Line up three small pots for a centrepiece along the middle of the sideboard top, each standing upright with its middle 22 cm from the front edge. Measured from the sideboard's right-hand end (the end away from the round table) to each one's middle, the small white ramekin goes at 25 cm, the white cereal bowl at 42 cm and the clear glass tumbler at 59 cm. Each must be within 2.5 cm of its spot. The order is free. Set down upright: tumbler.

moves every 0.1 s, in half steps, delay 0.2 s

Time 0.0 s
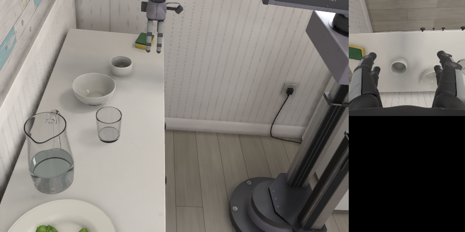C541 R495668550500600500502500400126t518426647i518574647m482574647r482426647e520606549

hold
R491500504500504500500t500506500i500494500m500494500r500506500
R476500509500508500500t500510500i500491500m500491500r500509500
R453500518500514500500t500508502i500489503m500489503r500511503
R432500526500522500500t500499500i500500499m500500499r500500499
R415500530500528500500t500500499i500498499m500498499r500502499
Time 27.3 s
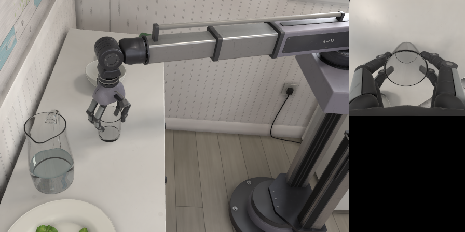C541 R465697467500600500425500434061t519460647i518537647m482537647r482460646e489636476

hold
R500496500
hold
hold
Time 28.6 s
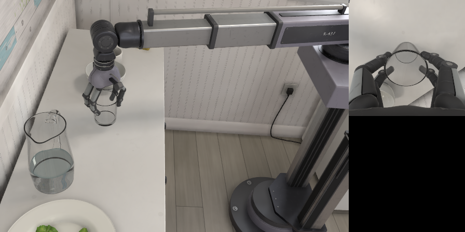C541 R459692481500600500425500434061t519460647i518537646m482537647r482460646e483631489

R488498530
R493498519
R496500510
hold
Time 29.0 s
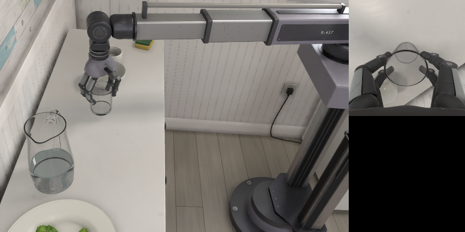C541 R455692493500600500425500434061t519460647i518537647m482537647r482460646e479631498

hold
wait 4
R501500498
hold
hold
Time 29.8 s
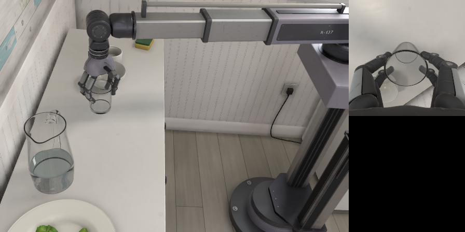C541 R454692494500600500425500434061t519460647i518537647m482537647r482460646e479631499

hold
R502504501
R502516501e502518501
R500530500e500532500
R500534500e500536500
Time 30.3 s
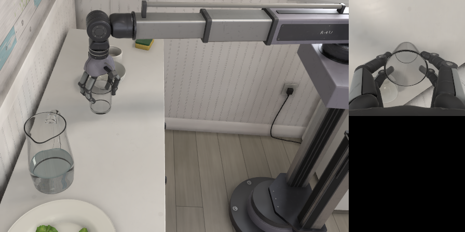C541 R454693494500600500425500434061t519460647i518537647m482537647r482460646e479631499

R500526500e500526500
hold
R500500500
hold
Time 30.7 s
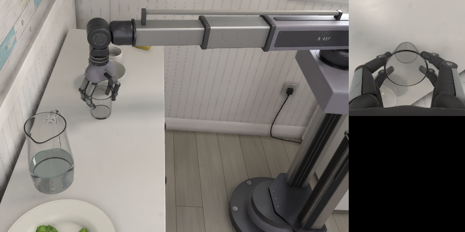C541 R454699494500600500425500434061t519460647i518537647m482537647r482460646e479637499

hold
Ri501476495m501476495r501524496
Rt499512499i501479497m501480497r501522497
R500500500t499498503i501497503m501497503r501505503
Rt499479503i500520504m500520504r500485504
Rt500469500i500530501m500530501r500468500
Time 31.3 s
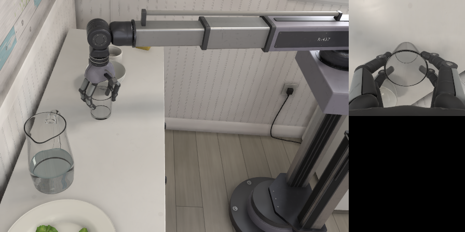C541 R454699494500600500425500434061t519460647i518537647m482537647r482460646e479637499

Ri500533497m500533497
R500500500t500487497r500480496
Rt500494498i500509497
hold
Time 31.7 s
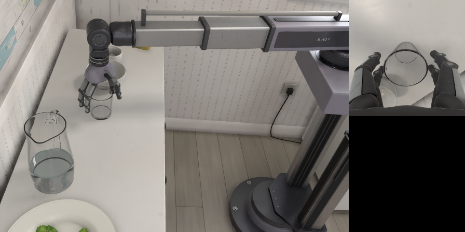C541 R454699494500600500425500434117t518432648i518565649m482565650r482434649e479637499

Rt500497499
Rt500499500
R500492500t500501500e502492501
R500478500t500501500e503478499
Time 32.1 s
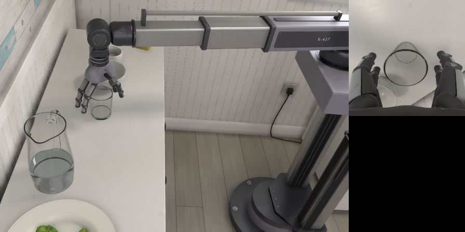C541 R454699494500600500425500434126t518425646i518574647m482574647r482426647e479637499

R500460500e503464499
R500448500e502456501
R500442500e502454501
R500442500e502456501
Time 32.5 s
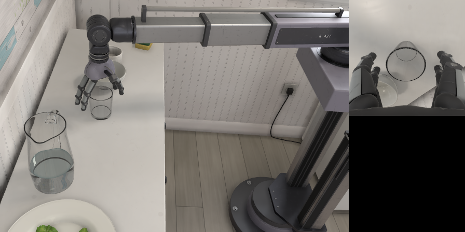C541 R454695494500600500425500434126t518426646i518574647m482574647r482426647e479633499

R500444500e502456501
R500444500e503456499
R500444500e503456499
R500452500e502456501
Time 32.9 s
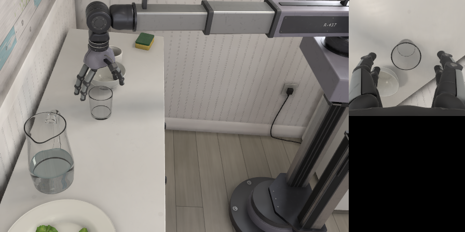C541 R454684494500600500425500434126t518426646i518574647m482574647r482426647e479623499

R500468500e502468501
hold
R500500500
hold
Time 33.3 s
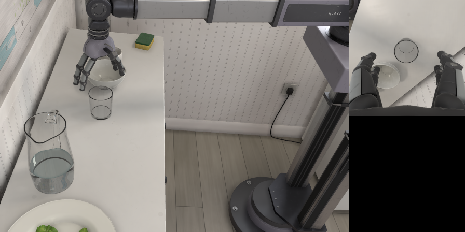C541 R454675494500600500425500434126t518426646i518574647m482574647r482426647e479614499

hold
hold
hold
hold
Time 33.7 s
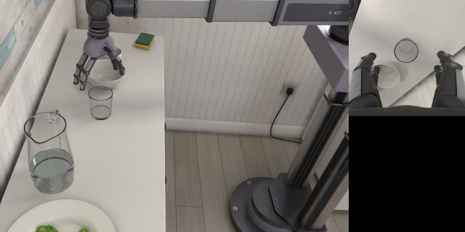C541 R454675494500600500425500434126t518426646i518574647m482574647r482426647e479614499

hold
hold
hold
hold
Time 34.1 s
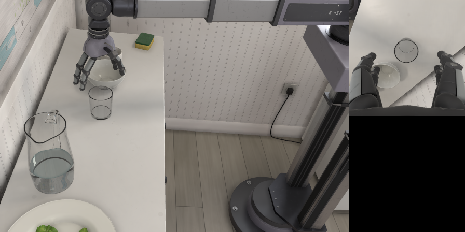C541 R454675494500600500425500434126t518426646i518574647m482574647r482426647e479614499

done
